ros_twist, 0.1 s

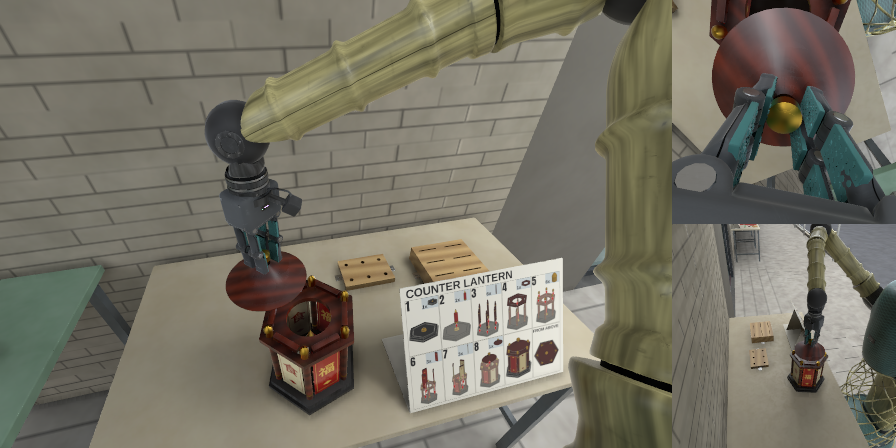R 557 6 383, 0 1 -100, -69 73 1, 25. Base. Head -15 37. Camera 134 -23 764, 77 -21 -61, -26 -97 0

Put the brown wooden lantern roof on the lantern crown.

twist: {linear: {x: -0.069, y: -0.156, z: -0.035}, angular: {x: 0.00, y: 0.00, z: 0.00}}
gripper: {position: 0.000}
cmd_vel: {linear: {x: 0.000, y: 0.000}, angular: {z: 0.00}}
head: {pan: 0.00, tilt: 0.00}
